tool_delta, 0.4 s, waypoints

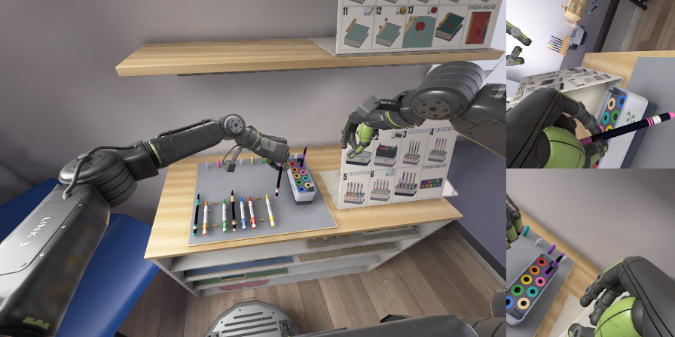R 260 310 377, 0 100 1, -14 -1 99, 13, tips 20 24 125, 21 61 126, 5 43 114, -9 34 64, -20 35 59. L 89 431 428, 29 89 34, -92 17 35, 0, tips 23 -42 123, 23 -62 125, 5 -37 69, -9 -34 64, -20 -36 59. Base. Camera 585, 0 72 70, 100 0 0

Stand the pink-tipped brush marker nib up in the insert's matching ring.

R500500500500500500501t500501500i500500500m500500500r500500499l501499501 L449457481508456525500t500489496i498508497m500500500r500501500l501500501 B500500500
